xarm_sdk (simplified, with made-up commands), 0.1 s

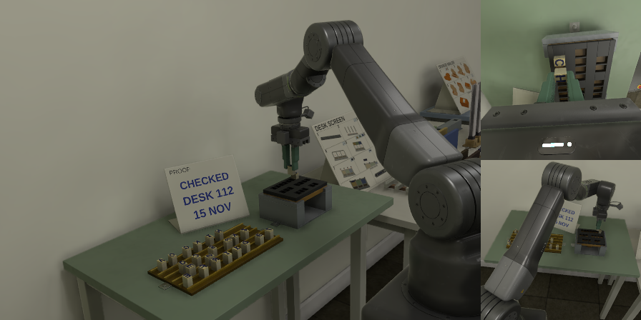R 671 -346 136, 0 0 -100, -100 0 0, 19. Base. Camera -202 784 609, 66 -69 -30, -73 -68 -6
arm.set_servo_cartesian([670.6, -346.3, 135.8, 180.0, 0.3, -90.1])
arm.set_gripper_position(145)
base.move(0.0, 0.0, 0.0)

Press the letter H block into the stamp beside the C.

arm.set_servo_cartesian([670.7, -346.0, 129.7, 180.1, 0.2, -90.1])
arm.set_gripper_position(0)
